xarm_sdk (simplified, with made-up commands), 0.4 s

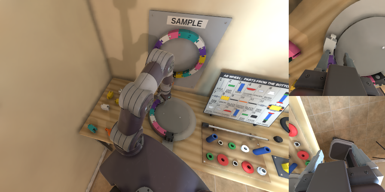R 196 -384 835, 1 0 -100, -90 -43 -1, 94. L 448 246 779, 1 1 -100, -32 -95 -1, 47. Base. Head 40 54. Camera -5 45 1496, 45 38 -81, 64 -77 0
right.set_servo_cartesian([195.8, -383.6, 835.2, -179.7, 0.0, -64.7])
right.set_gripper_position(850)
left.set_servo_cartesian([448.1, 245.6, 779.1, -179.3, -0.7, -18.9])
left.set_gripper_position(428)
base.move(0.0, 0.0, 0.0)
head.move(40.0, 54.0)

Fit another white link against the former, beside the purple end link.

right.set_servo_cartesian([196.6, -383.0, 835.3, -179.8, 0.0, -64.7])
left.set_servo_cartesian([446.2, 246.1, 763.7, -180.0, -0.6, -18.9])
left.set_gripper_position(429)
head.move(39.8, 54.0)
